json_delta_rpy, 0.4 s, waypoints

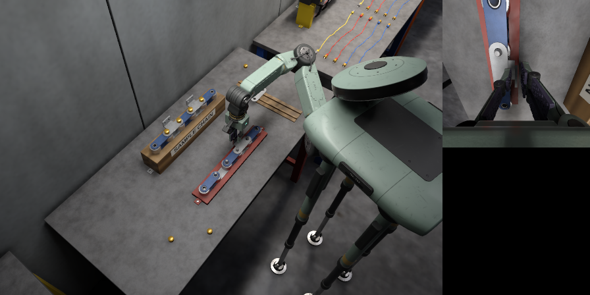R 489 216 80, 0 0 -100, 95 30 0, 18. Base. Camera -203 782 1259, 47 -33 -81, -58 -82 0

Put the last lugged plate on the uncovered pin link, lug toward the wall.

{"arm": {"position": {"x": 28.9, "y": -35.0, "z": 40.8}, "rotation": {"roll": 0.0, "pitch": -0.1, "yaw": 0.2}, "grip": 0.18}, "base": {"forward": 0.0, "left": 0.1, "turn_left": 0.0}}
